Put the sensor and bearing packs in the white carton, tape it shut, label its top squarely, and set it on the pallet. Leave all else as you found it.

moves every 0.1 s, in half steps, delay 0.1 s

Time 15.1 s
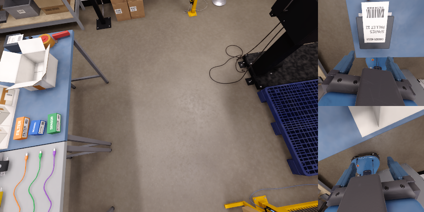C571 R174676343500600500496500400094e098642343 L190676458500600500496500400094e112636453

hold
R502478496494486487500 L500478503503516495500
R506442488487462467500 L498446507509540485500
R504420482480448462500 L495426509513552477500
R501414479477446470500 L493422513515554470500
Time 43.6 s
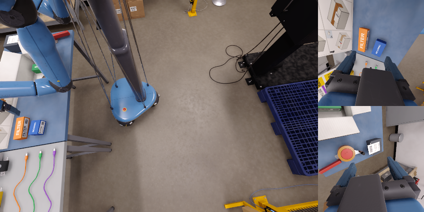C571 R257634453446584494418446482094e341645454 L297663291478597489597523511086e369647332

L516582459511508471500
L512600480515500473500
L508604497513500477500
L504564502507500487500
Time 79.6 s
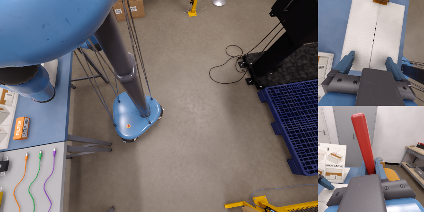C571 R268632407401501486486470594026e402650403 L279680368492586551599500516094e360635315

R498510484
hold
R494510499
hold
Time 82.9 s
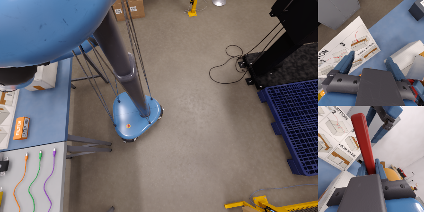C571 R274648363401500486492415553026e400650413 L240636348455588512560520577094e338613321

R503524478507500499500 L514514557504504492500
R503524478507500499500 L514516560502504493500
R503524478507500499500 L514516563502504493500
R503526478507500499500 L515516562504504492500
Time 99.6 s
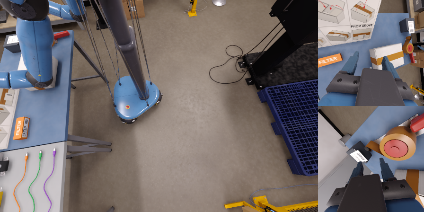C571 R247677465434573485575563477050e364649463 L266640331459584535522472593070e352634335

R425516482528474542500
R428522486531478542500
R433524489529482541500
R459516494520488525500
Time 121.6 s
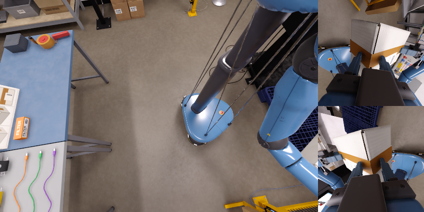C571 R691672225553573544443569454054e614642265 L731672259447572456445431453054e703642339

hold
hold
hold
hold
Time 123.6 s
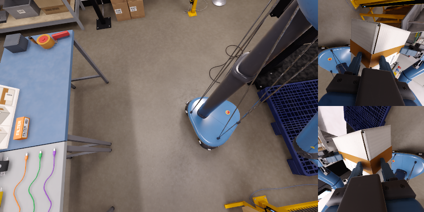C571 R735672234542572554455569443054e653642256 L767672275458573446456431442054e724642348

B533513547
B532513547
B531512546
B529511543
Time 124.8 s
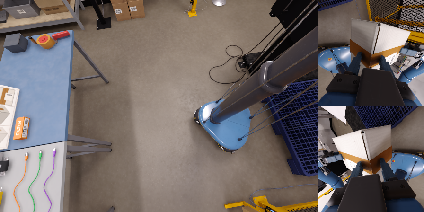C571 R794672262524573564474569432054e708642258 L812672310476573436475431432054e748642367

B505499507
B509498513
B514497519
B518497525
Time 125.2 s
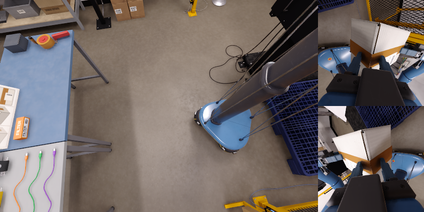C571 R800671265521572566477569431054e714642257 L816671314480573435478431431054e750642368

B522497530
B525497534
B527496538
B529496542
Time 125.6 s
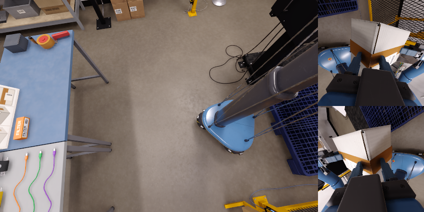C571 R816672273515572567484569429054e732642257 L826672323486573433485431429054e756642371

B531496544
B532495545
B533495547
B533495547
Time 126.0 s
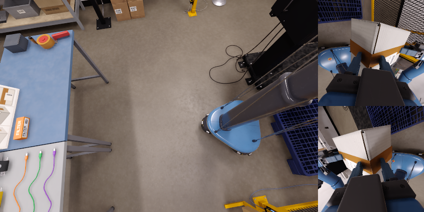C571 R836672287505572569494569428054e755642260 L839672339495573432496431427054e763642376

B532496545
B531496543
B529496541
B527496538
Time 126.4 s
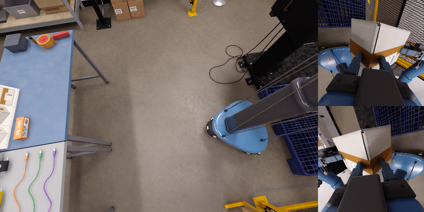C571 R853672304496572569504569428054e776642265 L849672355505573432505431427054e769642381

B523496533
B520497529
B517497524
B513498518
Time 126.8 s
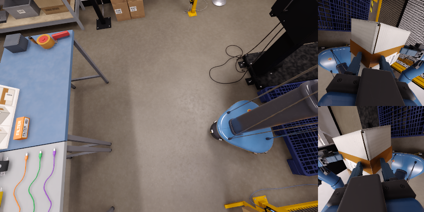C571 R863672316489572568510569428054e791642271 L855672367511573432512431428054e772642385

B508498512
hold
hold
hold
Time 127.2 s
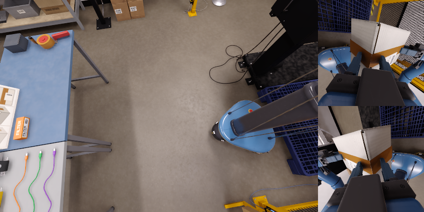C571 R865672319488572568512569429054e794642272 L856672370512573433514431429054e773642386

hold
hold
hold
hold
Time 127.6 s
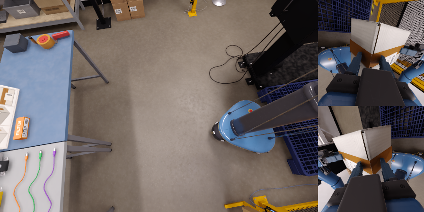C571 R865672319488572568512569429054e794642272 L856672370513573433514431429054e773642386

R495500517 L500500484
R494506515e498512501 L499506483e498512497
R494514515e498522501 L499514483e499522496
R494520515e498526501 L499520483e498528497
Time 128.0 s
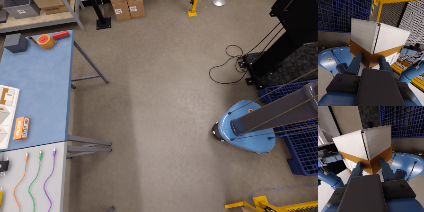C571 R865674319488572568512569429054e794644272 L856674370512573433514431429054e773644386

R497526515e498530501 L502526483e498530497
R497532515e500536503 L502532483e500536497
R495538517e500540503 L500538484e499540498
R495542517e497540502 L500542484e498542497
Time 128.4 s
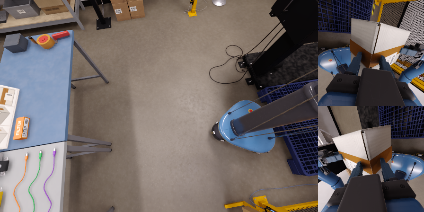C571 R865682319488572568512569429054e794652272 L856682370512573432514431429054e773652386

R495546517e497540502 L499544483e498542497
R495542517e497540502 L499542483e498542497
R495536517e498540501 L500536484e498540497
R495534517e498540501 L500534484e499540498
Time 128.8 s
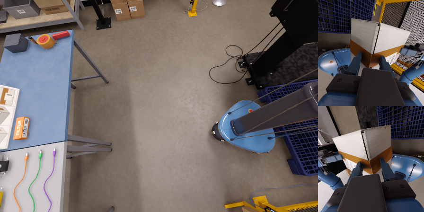C571 R865692319488572568512569429054e793661272 L856692370512573433514431429054e772661386

R495534517e498540501 L500534484e500540497
R494534515e498540501 L499534483e498540497
R494536515e498540501 L499536483e498540497
R497536515e500540503 L500536484e498540497
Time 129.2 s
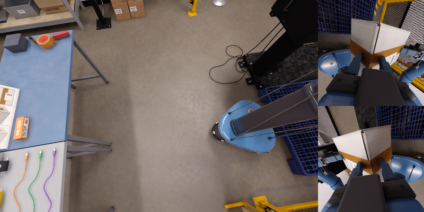C571 R865701319488572568512569429054e793670272 L856701370512573432514431429054e772670386

R497536515e500540503 L500536484e500540497
R495534517e498540501 L500534484e500540497
R495534517e498540501 L500534484e500540497
R495536517e498540501 L500536484e498540497
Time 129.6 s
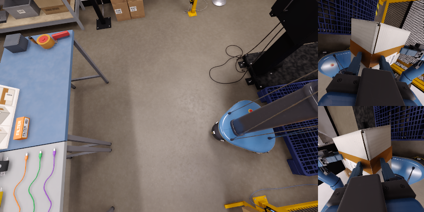C571 R865711319488572568512569429054e793679272 L856711370512573432514431429054e772679386

R494536515e498540501 L499536483e498540497
R494536515e498540501 L499534483e498540497
R497534515e500540503 L502534483e500540497
R497534515e500540503 L502534483e500540497
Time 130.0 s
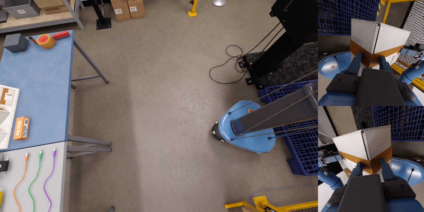C571 R865719319488572568512569429054e793687272 L856719370512573433514431429054e772688386

R495534517e500540503 L500534484e499540498
R495534517e498540501 L500534484e498540497
R495538517e498540501 L500538484e498540497
R495538517e498540501 L500538484e498540497
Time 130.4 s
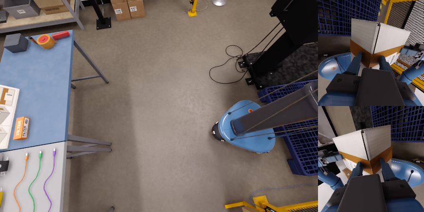C571 R865729319488572568512569429054e793696272 L856729370512573432514431429054e773696386

R495536517e498540501 L499534483e498540497
R495534517e498540501 L500532484e498540497
R497532515e500540503 L502532483e500540497
R497534515e500540503 L502536483e500542497
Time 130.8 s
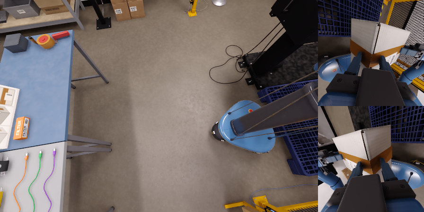C571 R865736319488572568512569429054e793705272 L856736370512573433514431428054e773705386

R494538515e498542501 L499538483e498542497
R495538517e497540502 L499538483e498542497
R495536517e498540501 L500536484e498540497
R495536517e500540503 L500536484e499540498
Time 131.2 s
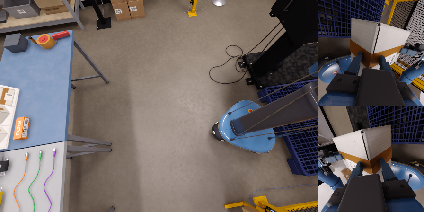C571 R865746319488572568512569429054e793714272 L856747370512573432514431429054e772714386

R495536517e498540501 L500534484e500540497
R497534515e500540503 L500532484e500540497
R497536515e498540501 L502536483e499540498
R497536515e498540501 L502536483e498540497
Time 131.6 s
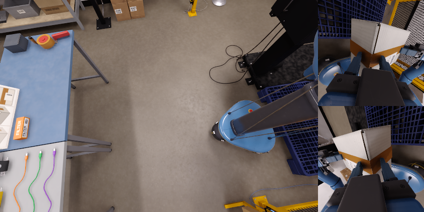C571 R865755319488572568512569429054e793723272 L856756370512573432514431429054e773723386

R495536517e497540502 L500536484e498540497
R495534517e497540502 L500534484e498540497
R495534517e498540501 L500534484e498540497
R495532517e500540503 L500532484e498540497
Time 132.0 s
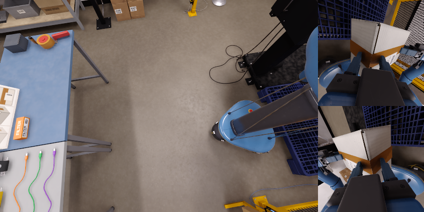C571 R865763319488572568512569429054e793732272 L856763370512573432514431429054e772732386

R495528517e500540503 L500528484e500540497
R497522515e500538503 L502522483e500538497
R497516515e500526503 L502516483e500528497
R497508515e500514503 L500508484e498514497
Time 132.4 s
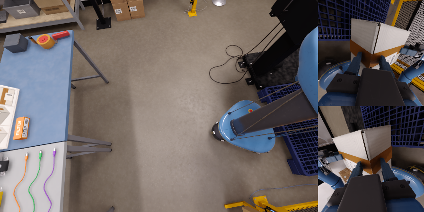C571 R865769319488572568512569429054e794739272 L856769370512573432514431429054e773740386

R495502517e498506501 L500502484e498506497
hold
hold
hold
R497502515 L502500483
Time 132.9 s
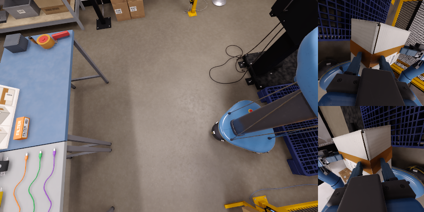C571 R865770319488572568512569429054e794740272 L856770370512573432514431429054e773740386

R497510515e498512501 L502508483e498512497
R495520517e498526501 L500520484e498526497
R495530517e498536501 L500530484e498536497
R497538515e498540501 L500538484e498540497
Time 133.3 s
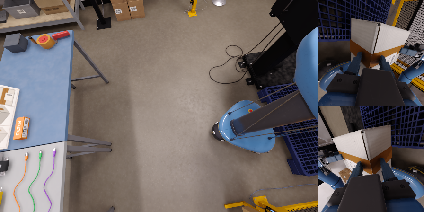C571 R865773319488572568512569429054e794745272 L856774370512573433514431429054e773745386

R497546515e497542502 L502546483e498542497
R497548515e497542502 L502548483e498542497
R495540517e497542502 L500540484e498542497
R495536517e497542502 L499536483e498542497
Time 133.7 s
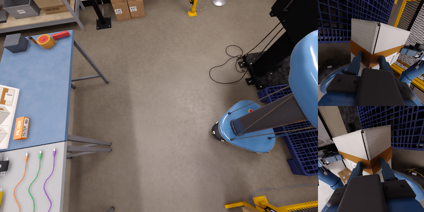C571 R865784319488572568512569429054e793754272 L856784370512573432514431429054e773754386

R495536517e498542501 L499536483e498542497
R497538515e498542501 L502538483e498542497
R497538515e498542501 L502538483e500542497
R495538517e497542502 L500538484e498542497
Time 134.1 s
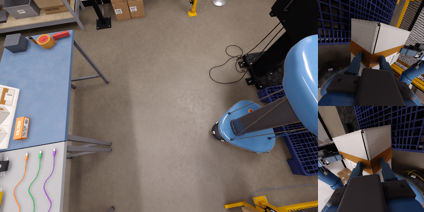C571 R865793319488572568512569429054e793763272 L856794370512573432514431429054e773763386

R495536517e497540502 L500536484e498542497
R495536517e500540503 L500536484e498540497
R497534515e500540503 L502534483e500540497
R497534515e500540503 L502534483e500540497
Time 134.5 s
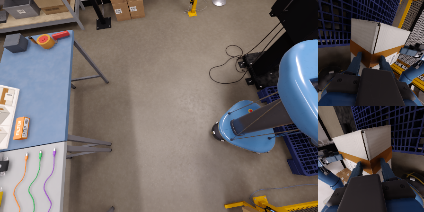C571 R865804319488572568512569429054e793772272 L856804370512573432514431429054e772772386

R495534517e500540503 L500534484e498540497
R495536517e497540502 L500536484e498540497
R495534517e500540503 L500534484e498540497
R497536515e500540503 L502536483e498540497
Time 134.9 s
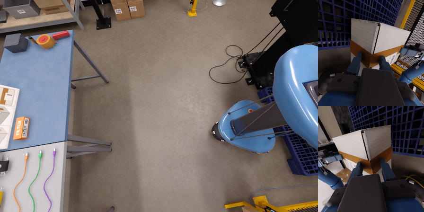C571 R865812319488572568512569429054e793781272 L855812370512573432514431429054e772781386

R497536515e500540503 L502536483e499540496
R497534515e500540503 L500534484e498540497
R495530517e500540503 L500528484e500540497
R495522517e500538503 L500522484e500538497
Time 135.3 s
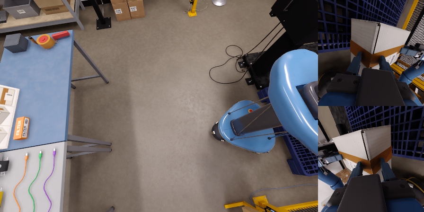C571 R865820319488572568512569429054e793790272 L856820370512573433514431429054e772790386

R497510515e500522503 L502510483e500524497
hold
hold
hold
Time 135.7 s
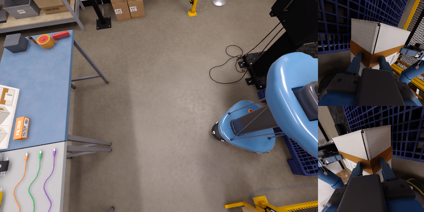C571 R865822319488572568512569429054e794793272 L856822369513573433514431429054e773793386

hold
R504534518 L509534485
R510568520 L516568488
R512580519 L517580486
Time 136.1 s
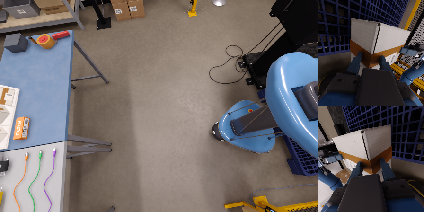C571 R867832319488572568512569429054e794792272 L858832370512573432513431429054e773792386

R514578517 L517578486
R512578519 L517578486
R512578519 L517578486
R506568518 L512566486
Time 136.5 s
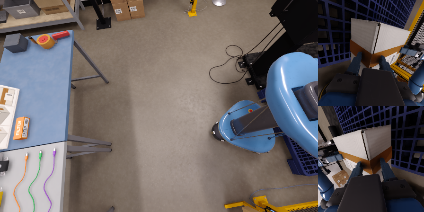C571 R871850319488572568512569429053e800789273 L861850371512572432513431429053e778790388

R501554517 L505554483
R497542515 L502542483
R497532515 L502532483
R495522517 L502522483
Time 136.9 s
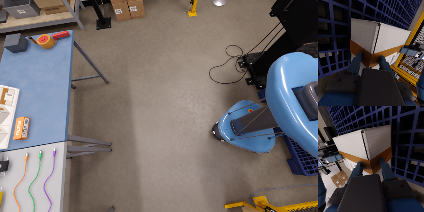C571 R871860319488572568512569429053e804787273 L861860371512573432513431429053e783787389

R497514515 L500514484
R498506517 L500506484
hold
R495498517
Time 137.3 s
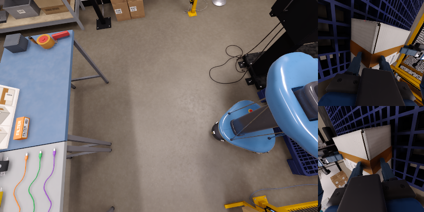C571 R871861320488572568513569429053e806785273 L861861371513573432513431429053e784786389

hold
R497498515506500501510 L500498484494500499510
R497498510506500501509 L500498490494500499509
R498494501504500502519 L498496497494500499519
R501486492 L496488508
R502480480503500500525 L494482522497500500515
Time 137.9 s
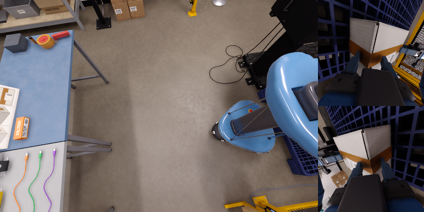C571 R871860319487571569512570430062e806786273 L861860371513571431513430430069e783786390

R504468469 L495468529
R503456465502500499518 L493454533
R494438467 L483438531
R483424472 L475424520
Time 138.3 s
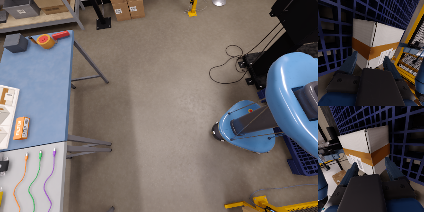C571 R871850312488571570513571430080e801789269 L859850378513571431513430430078e778789391

R476414476 L470414513
R473410478 L467408510498500501503
R471408479 L465408510
R472414481 L466414509
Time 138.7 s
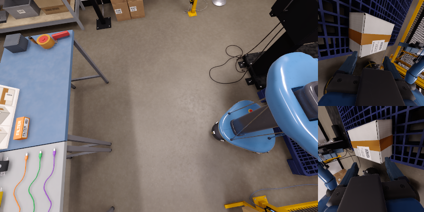C571 R865828306489571570513571430080e792793268 L851828381514571431513430430080e770793390

R481448489 L480448503
R495482497 L494482499
hold
hold
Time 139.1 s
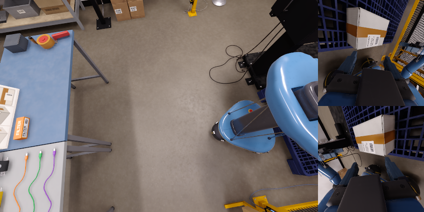C571 R863824305488571570513571430080e791794267 L849823381513571431513430430081e769794390

hold
hold
hold
hold
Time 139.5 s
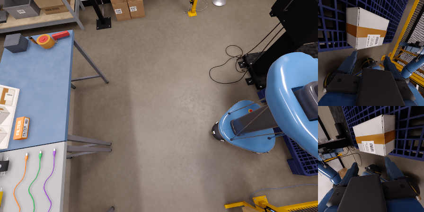C571 R863824305488571570513571431080e791794267 L849823381513571431513429430081e769794390

hold
hold
hold
hold
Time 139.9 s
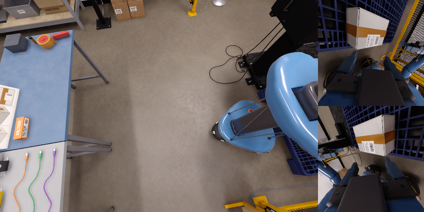C571 R863824305488571570513571431080e791794267 L849823381513571431513429430081e769794390

done
